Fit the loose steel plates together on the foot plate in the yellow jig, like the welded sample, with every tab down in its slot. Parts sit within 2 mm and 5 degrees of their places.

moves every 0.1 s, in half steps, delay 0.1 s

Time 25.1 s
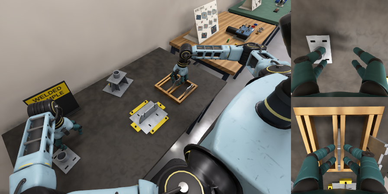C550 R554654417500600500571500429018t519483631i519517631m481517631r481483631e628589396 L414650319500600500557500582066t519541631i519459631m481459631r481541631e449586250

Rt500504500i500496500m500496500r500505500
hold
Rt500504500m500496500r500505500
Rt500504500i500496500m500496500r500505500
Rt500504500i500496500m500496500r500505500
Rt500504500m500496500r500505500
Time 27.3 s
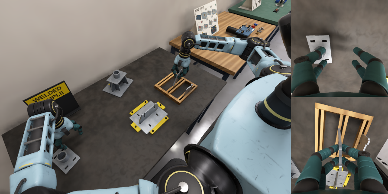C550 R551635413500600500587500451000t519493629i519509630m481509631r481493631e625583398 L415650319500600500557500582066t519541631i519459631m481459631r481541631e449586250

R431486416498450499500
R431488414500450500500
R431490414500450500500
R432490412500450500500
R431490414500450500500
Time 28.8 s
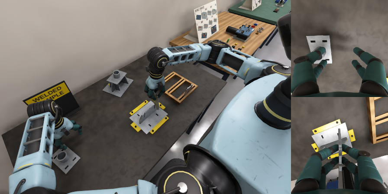C550 R509630364501600500587499549000t519493629i519509630m481509631r481493631e577585393 L414650319500600500557500582066t519541631i519459631m481459631r481541631e449586250

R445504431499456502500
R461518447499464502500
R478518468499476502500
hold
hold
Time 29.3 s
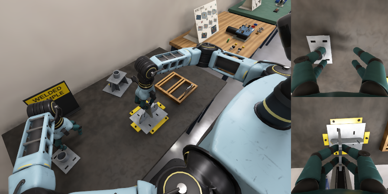C550 R500632352501600500572499570000t519493629i519509630m481509631r481493631e567585388 L414650319500600500557500582066t519541631i519459631m481459631r481541631e449586250

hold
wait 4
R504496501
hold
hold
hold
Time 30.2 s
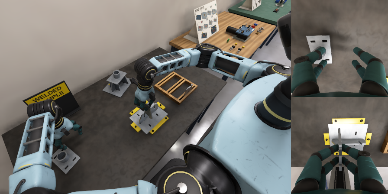C550 R500633352500600500571500571000t519493629i519509630m481509631r481493631e567585388 L414650319500600500557500582066t519541631i519459631m481459631r481541631e449586250

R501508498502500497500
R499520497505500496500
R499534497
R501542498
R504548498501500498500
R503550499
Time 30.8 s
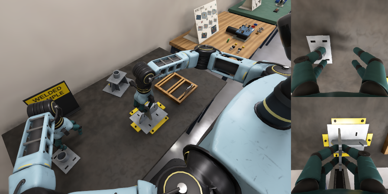C550 R499638352502600502571497571000t519493629i519509630m481509631r481493631e566587386 L414650319500600500557500582066t519541631i519459631m481459631r481541631e449586250

R503548499t500517490i500469478
R503546499
R503544499
R506542499
R504536498
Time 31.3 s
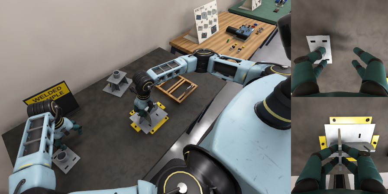C550 R499648352503600502571496571000t519493629i519509630m481509630r481493631e566592385 L414650319500600501557500582066t519541631i519459631m481459631r481541631e449586250

R503528499
R503522499
R503516499
hold
hold
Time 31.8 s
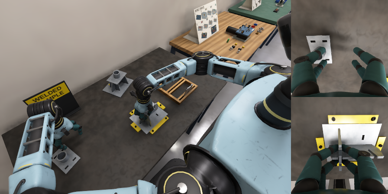C550 R499654352503600502571497571000t519493629i519509630m481509630r481493631e566594385 L414650319500600500557500582066t519541631i519459631m481459631r481541631e449586250

hold
R503500499t500513494i500476486m500474485r500524486
R503494499t500504498i500491496m500491496r500509496
R503474499t500499500i500501500m500501500r500499500
R503450499500502500500t500497500i500503500m500503500r500497500
R504424501500512500500t500495500i500505500m500505500r500495500
R509412501499524502500t500492501i500507500m500507500r500491500
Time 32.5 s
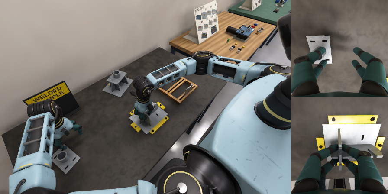C550 R499650352503600502571497570005t519490630i519512631m481512631r481491631e566591385 L414650319500600500557500582066t519541631i519459631m481459631r481541631e449586250

R524420514500536500500r500492500
R542440527500544500500
R563464543500550500500m500501500r500498500
R579482554500552500500
R590492559500552500500
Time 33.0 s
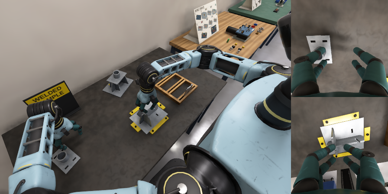C550 R505637356502600501587498550019t519483631i519518631m481518631r481483631e574588391 L414650319500600501557500582066t519541631i519459631m481459631r481541631e449586250

R595498563500552500500
R595500563500552500500
R597500564498552499500
R597500564498552499500
R597500564498550499500
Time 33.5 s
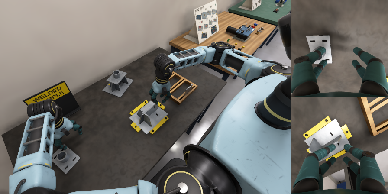C550 R523637368501600500599499517019t519483631i519518631m481518631r481483631e595588398 L414650319500600501557500582066t519541631i519459631m481459631r481541631e449586250

R597502564500550500500
R597502564501552498500
R597502564501552498500
R597500564501552498500
R595500563500552500500
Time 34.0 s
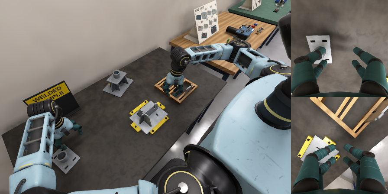C550 R541637381500600500599500483019t519483631i519518631m481518631r481483631e617586399 L414650319500600501557500582066t519541631i519459631m481459631r481541631e449586250

R595500563500552500500
R596500561500550500500
R595500563501550498500
R593500562501550498500
R590502559501550498500
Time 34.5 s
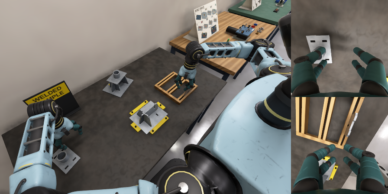C550 R559637393500600500587500451019t519483631i519518631m481518631r481483631e637582393 L414650319500600500557500582066t519541631i519459631m481459631r481541631e449586250

R575514549500544500500
R556526536500536500500
R534526521500524500500
hold
hold
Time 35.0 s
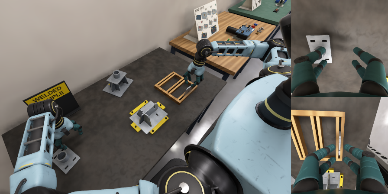C550 R571640402500600499572500430019t519483631i519518631m481518631r481483631e646579388 L415650319500600500557500582066t519541631i519459631m481459631r481541631e449586251

hold
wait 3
R499498497
hold
hold
R499500497
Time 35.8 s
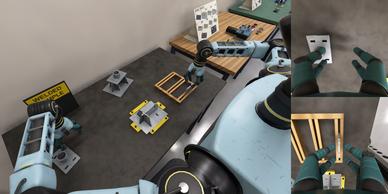C550 R571641402500600500571500429019t519483631i519518631m481518631r481483631e646579388 L414650319500600500557500582066t519541631i519459631m481459631r481541631e449586251

hold
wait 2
R501516498
R499534497
R499550497
R499558497
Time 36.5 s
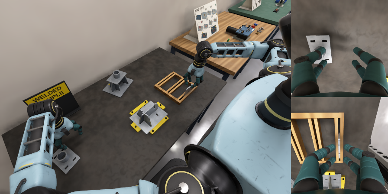C550 R570644402500600499571500429019t519483631i519518631m481518631r481483631e645580389 L414650319500600500557500582066t519541631i519459631m481459631r481541631e449586251

R501556498
R502550497
R502534497502500501500
hold
hold
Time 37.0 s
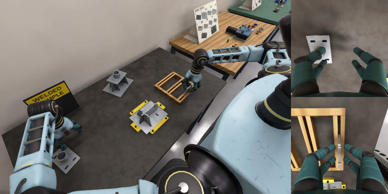C550 R570653401500600499571500429019t519483631i519518631m481518631r481483631e644583389 L414650319500600500557500582066t519541631i519459631m481459631r481541631e449586251

R501502498
hold
hold
Rt500504500i500496500m500495500r500505500
hold
Rt500505500m500495500r500505500
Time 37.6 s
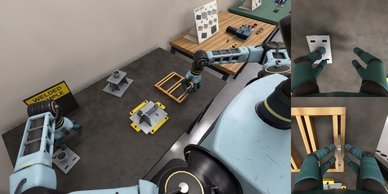C550 R570654401500600500571500429016t519485631i519517631m481516631r481484631e644583389 L414650319500600500557500582066t519541631i519459631m481459631r481541631e449586251

Rt500505500i500496500m500495500r500505500
Rt500505500i500496500m500495500r500505500
Rt500505500m500495500r500505500
Rt500505500i500496500m500495500r500505500
Rt500499500i500496501m500500499r500501500
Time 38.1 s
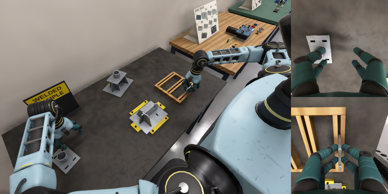C550 R570654401500600500571500429004t519491631i519511631m481510632r481491631e644583389 L414650319500600500557500582066t519541631i519459631m481459631r481541631e449586251

Rt500501499i500499500m500497499r500502499
Rt500510495i500487493m500484492r500515492
Rt500519491i500476486m500473485r500527484
R501496498t500523487i500469479m500466478r500533477
R501482498m500467478r500532478
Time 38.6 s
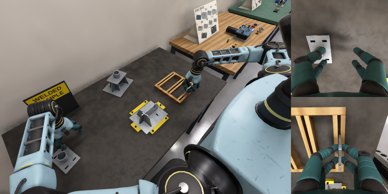C550 R570654402500600500571500429000t519493630i519509630m481509631r481493631e644583389 L414650319500600500557500582066t519541631i519459631m481459631r481541631e449586251

R501460498t500521488
R501438498500492500500t500520488
R501420498500478500500
R499416494500464500500
R491420492500456500500
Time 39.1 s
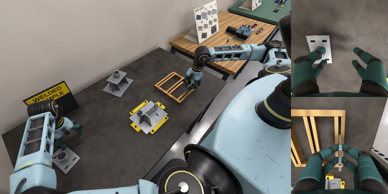C550 R570645401500600500575500434000t519494630i519509630m481508631r481493631e646580388 L415650319500600500557500582066t519541631i519459631m481459631r481541631e449586250

R477434484500452500500
R460452473500450500500e463502523
R446468465500450500500e448510530
R435480458500450500500e435510535
R428486453500450500500e425516536
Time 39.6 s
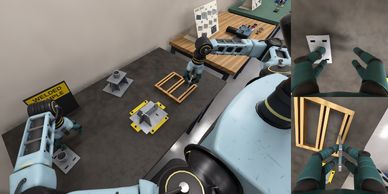C550 R564634398500600500592500461000t519494630i519509630m481508631r481493631e639580392 L414650319500600500557500582066t519541631i519459631m481459631r481541631e449586251

R426488452500450500500
R425490451500450500500
R426490452500450500500
R425490451500450500500
R426490452500450500500
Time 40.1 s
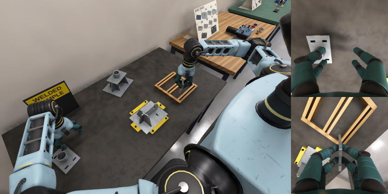C550 R549633389501600500600499494000t519494630i519509630m481508631r481493631e623584398 L414650319500600500557500582066t519541631i519459631m481459631r481541631e449586250

R426490449501450503500
R427490450501450503500
R427490450501450503500
R426490452500450500500
R426490452500450500500
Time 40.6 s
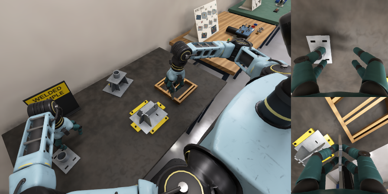C550 R535631379500600500596500527000t519494630i519509630m481508631r481493631e606586400 L414650319500600500557500582066t519541631i519459631m481459631r481541631e449586250

R426490452500450500500
R427490450501450503500
R427492450501450503500
R436500456501454503500
R449512465499460502500
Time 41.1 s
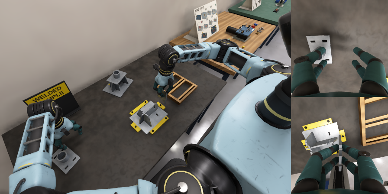C550 R520630370501600500582499558000t519494630i519509630m481508631r481493631e589586397 L414650319500600500557500582066t519541631i519459631m481459631r481541631e449586250

R465518476499470502500t500519489i500469479
R483516486499482502500
hold
hold
R503498499
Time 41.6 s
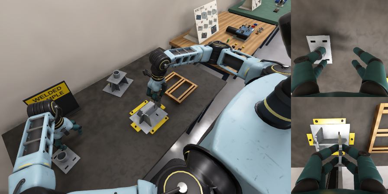C550 R514633366500600500571500570000t519494630i519509630m481508631r481493631e584587396 L414650319500600500557500582066t519541631i519459631m481459631r481541631e449586250

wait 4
R504496501
hold
hold
R504498501
hold
hold
hold
R501508498502496497500
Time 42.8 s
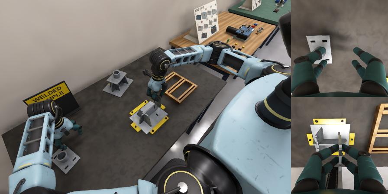C550 R514633367500600500571500570000t519494630i519509630m481508631r481493631e584587396 L414650319500600500557500582066t519541631i519459631m481459631r481541631e449586250

R498520496503494495500
R498532496
R499542497
R501548498
R504550498
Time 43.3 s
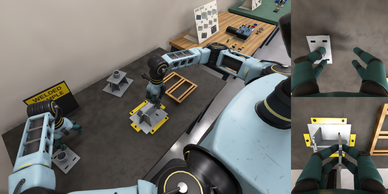C550 R513639366502600501569497572000t519494630i519509630m481508631r481493631e583589395 L414650319500600500557500582066t519541631i519459631m481459631r481541631e449586250

R506548499i500469478
R503546499
R504546501
R503544499
R503536499
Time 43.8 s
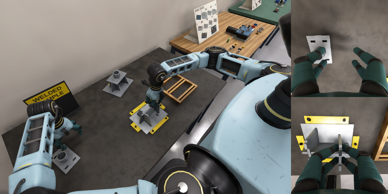C550 R513649366503600501569497572000t519494630i519509630m481508631r481493631e583593394 L414650319500600500557500582066t519541631i519459631m481459631r481541631e449586250

R504530498
R503520499
R503516499
hold
hold
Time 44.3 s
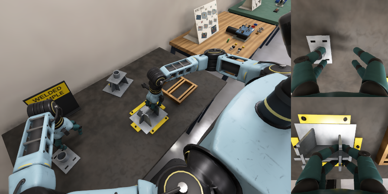C550 R513654366502600501569497572000t519494630i519509630m481508631r481493631e583595393 L414650319500600500557500582066t519541631i519459631m481459631r481541631e449586250

hold
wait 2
L494500477500498500500t500494500i500506500m500506500r500494500
L485502451t500498500i500504500m500504500r500496500
L474504424500496500500t500490499i500516499m500516499r500484499
L469508411498496499500t500495500i500505500m500505500r500495500
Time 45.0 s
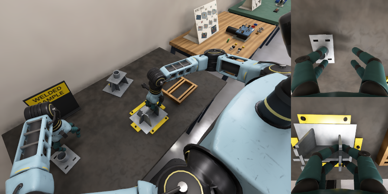C550 R513654366502600501569498572000t519494630i519509630m481508631r481493631e583595393 L412651313500600501556500583056t519537631i519464631m481464631r481536631e450585246

L472522418t500495500i500505500m500505500r500495500
L478538436i500502500m500502500r500498500
L488552460499498502500t500490498i500516497m500516497r500484497
L495556479t500497500i500502500m500502500r500498500
L500544490t500492499i500510498m500510498r500490498
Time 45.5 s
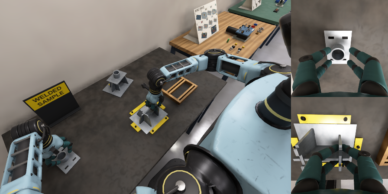C550 R513654366502600501569497572000t519494630i519509630m481508631r481493631e583595393 L408658301500600500555500584034t519527630i519477630m481477630r481523630e451586240

Rt500518490i500468477 Lt500503501i500494501m500494501r500506501
hold
hold
Lt500501500
hold
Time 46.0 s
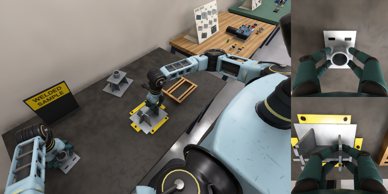C550 R513654366502600501569497572000t519493630i519509630m481508631r481493631e583595393 L408662301500600500555500584041t519529631i519471631m481471631r481529631e451587241

R503500499t500514493i500475484m500475485r500525485 Lt500495500i500504500m500504500r500496500
Rt500505498i500491496m500491496r500509496
Rt500499500i500501500m500501500r500499500 Lt500495500
Rt500497500i500503500m500503500r500497500 Lt500495500i500504500m500504500r500496500
Rt500495500i500505500m500505500r500495500 Lt500495500i500504500m500504500r500496500
Rt500485500i500514500m500514500r500485500 Lt500495500i500504500m500504500r500496500
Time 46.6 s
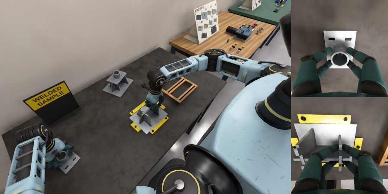C550 R513654366502600501569497572005t519491630i519512631m481511631r481490631e583595393 L408662301500600500555500584030t519522631i519476631m481476631r481524631e451587241

Lt500501500i500504500m500504500r500496500
Ri500508501m500509500r500490500 Lt500501500i500504500m500504500r500496500
Li500504500m500504500r500496500
Rr500499500 Li500499500m500504500r500496500
Rt500500501 Lm500504500r500501500
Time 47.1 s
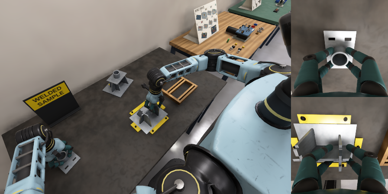C550 R513654366502600501569497572031t519477631i519524632m481523631r481477631e583595393 L408662301500600500555500584027t519522631i519479631m481482631r481520631e451587241

Lt500497499i500505499m500504499r500496499
R504494501 Lt500490497i500516495m500514495r500485495
R503472499 L503496499t500485495i500522492m500520492r500478491
R503446499 L504490501500498500500m500519492
R504422501 L508468503500492500500i500520492
R512408503 L516446509500486500500t500487495i500521491m500520491r500478491
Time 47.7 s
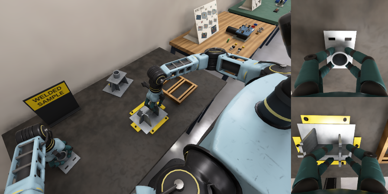C550 R513648366502600501569498572030t519477631i519523632m481523631r481477631e583592394 L408661301500600499554500584021t519519630i519482631m481484631r481518631e451587240

R535410517 L546438524502474501500t500485494i500524489m500523489r500476489
R561420532 L582442544500466500500t500483493i500527487m500525487r500473487
R589442551 L607450559500460500500m500526486
R608460562 L621456568500456500500
R619474570 L624462570500454500500
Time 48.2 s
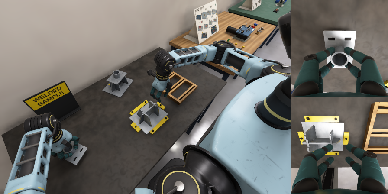C550 R524634373501600501569498572030t519477631i519523632m481523631r481477631e595586399 L421651309499600500534500594020t520519630i519482631m481485630r481517631e451585239

R624480570 L626464572501454498500e492500536
R627482570 L627466570501454498500
R627482570 L627466570501454498500
R627482570 L627466570500454500500
R624482570 L627466570500454500500
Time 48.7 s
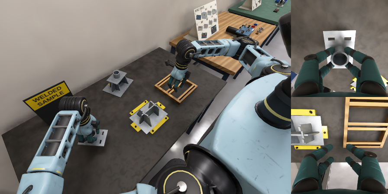C550 R547630387501600501569498572030t519477631i519523632m481523631r481477631e622582399 L445645323500600500504500600020t520519630i519482631m481485630r481517631e450585247

R610484563 L627466570501454498500
R590488549 L625466569501454498500i501528486m501524487
R561492532 L625466569501454498500
L622466569500454500500
L622466569500456500500e517504606
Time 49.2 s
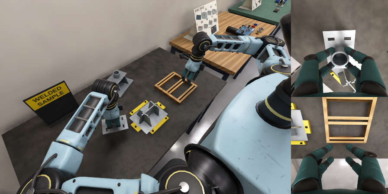C550 R563628396502600501569498572030t519477631i519523632m481523631r481477631e639578393 L469640337500600500473500596020t520519630i519482631m481486630r481516630e450588263

L623466568500456500500e525502609
L623466568501454498500t498484494i501528486m501523489r501475487e532500609
L625466569501454498500
L623466568501454498500
L621470564500456500500
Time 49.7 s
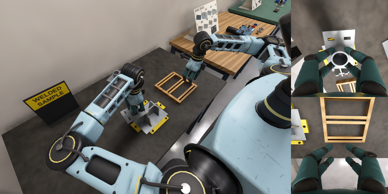C550 R564628396502600501569497572030t519477631i519523632m481523631r481477631e639578393 L493634351500600500445500584020t520519630i519482631m481486630r481515630e456588285

L600484552502462501500
L576502538502468501500i501528485m501523488r501476487
L546508522i501528485m501523488r501476487
Li501528486m501523489r501476488
Li501528486m501522489r501476488
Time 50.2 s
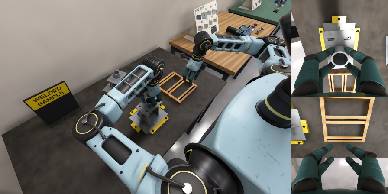C550 R564628396502600501569498572030t519477631i519523632m481523631r481477631e639578393 L507634359499600499430500571020t520519630i519482631m481486630r481515630e464589297

L501498498501498498500i502528486m502522489r502476488
Li502528486m502523488r502476488
Li502528486m502523489r502476488
Li502528486m502522489r502476488
Li502528486m502522489r502476488
R499498494 L499496494i502528486m502522488r502476488
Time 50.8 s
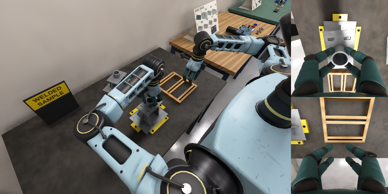C550 R564628396502600501569498572030t519477631i519523632m481523631r481477631e639578393 L507634360500600500429500571020t520519630i519482631m481486630r481515630e464589297

R497498493 L497496493i502528486m502523488r502476488
Li502528486m502522489r502476488
Li502528486m502522489r502476488
Lt497484494i502528486m502522489r502476488
Li502528486m502522489r502476488
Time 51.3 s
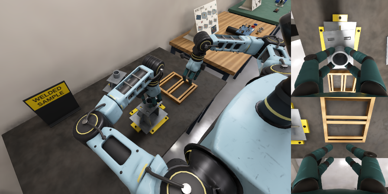C550 R563628396502600501569498572030t519477631i519523632m481523631r481477631e639578393 L507634359500600500429500571020t520519630i519482631m481486630r481515630e464589297

Li502528486m502522489r502476488
Li502528485m502523488r502476488
L499496497500502500500i502528485m502523488r502476488
L502498497499510502500i502528485m503522488r503476487
L504502498498514503500i503528486m503522489r503476488
L504508498i503528486m503522489r503476488
